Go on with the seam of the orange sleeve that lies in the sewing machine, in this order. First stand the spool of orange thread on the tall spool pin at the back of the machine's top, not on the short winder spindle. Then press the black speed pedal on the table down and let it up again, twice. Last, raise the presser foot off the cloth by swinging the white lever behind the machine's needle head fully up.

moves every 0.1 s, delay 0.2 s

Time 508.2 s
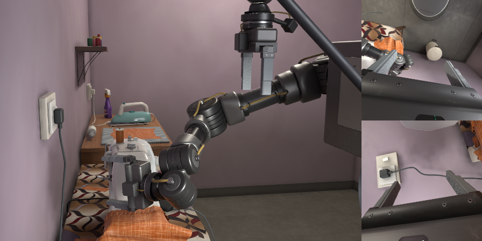C509 R457584501414506550507600500108e525548539 L546523466500600500517500401110e588434414

hold
hold
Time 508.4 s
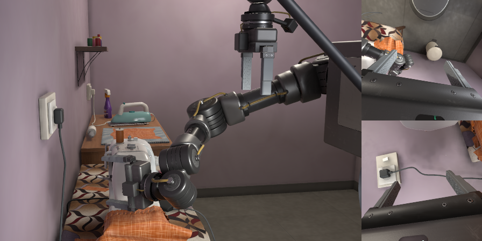C509 R457584501414506550507600500108e525548539 L546523466500600500517500401110e588434414

done
